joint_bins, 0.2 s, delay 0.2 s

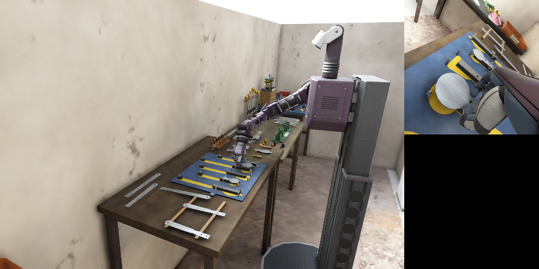R joints 51 35 -81 100 70 -47 -20, 413 0 855, -3 0 -100, 18 98 -1, 7, tips 15 25 90, 15 52 91, 5 37 56, -9 34 50, -18 34 45. Torso joints 741. Base. Camera 243 1307 1462, 27 -91 -32, -96 -29 1

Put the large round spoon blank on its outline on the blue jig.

128 128 128 128 128 128 128 9 128 128 128 128 128 128 128 128 128 128 128 128 128 128 128 128 128 128 128
